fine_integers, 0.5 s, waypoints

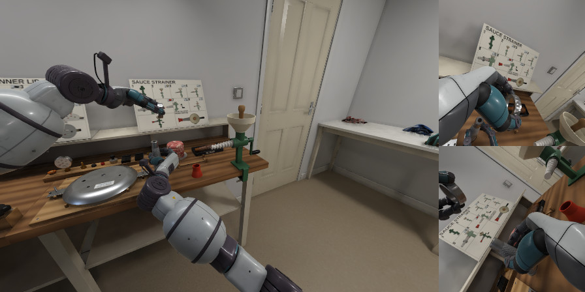R 894 237 967, 75 66 1, 66 -75 1, 26, tips 22 34 153, 30 79 155, 6 82 155. L 887 197 1168, 31 -80 -51, -93 -36 0, 52, tips 21 -20 153, 30 -94 155, 6 -93 154. Base. Head -4 23. Camera 271 -6 1264, 92 -6 -39, -7 -100 0
89438,23740,96658,-17913,-6922,-18102,2636,2162,3384,15299,3041,7944,15468,589,8176,15494,88709,19743,116843,19204,-13162,11010,5242,2112,-2044,15335,3008,-9351,15494,611,-9300,15418,0,0,0,-658,4032

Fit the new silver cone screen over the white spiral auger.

87556,20919,98413,-19771,-13704,-16883,1154,2435,5879,14521,2969,6348,14966,633,7296,15168,88686,19742,116875,19204,-13164,11012,3767,2250,-3143,15230,2977,-8539,15372,651,-9023,15354,5,-4,1,-651,4033
